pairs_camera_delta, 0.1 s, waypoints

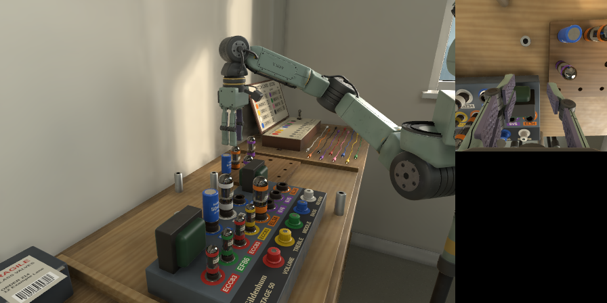R 20 -43 847, 1 95 31, 51 -27 82, 48. Base. Camera 432, -1 -95 -32

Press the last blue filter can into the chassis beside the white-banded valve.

position x=-7 y=-4 z=+29 rotation rx=+0.5 ry=-0.5 rz=+0.1 | base forward=+0 left=-1 turn_left=+0.0
